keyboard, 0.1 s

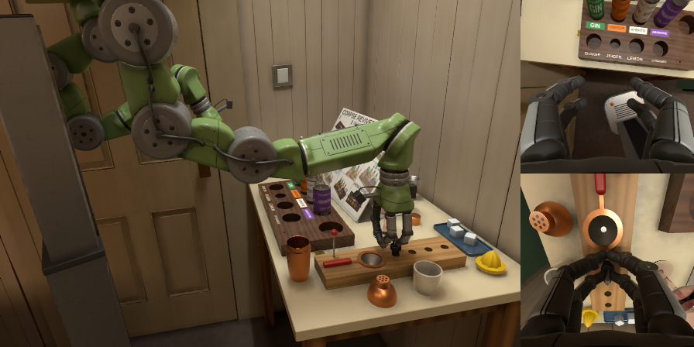R 271 454 679, 1 100 0, -15 0 99, 0, tips 19 -6 146, 18 7 146, -18 9 147, -18 -9 147. L -126 314 1034, 41 91 10, 23 0 -97, 64, tips 18 40 146, 18 -40 146, -18 -39 146, -18 40 146. Base. Camera 529, -3 36 93, 100 7 0

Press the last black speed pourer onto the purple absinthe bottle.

R> a5 r14 w8 k1 q4
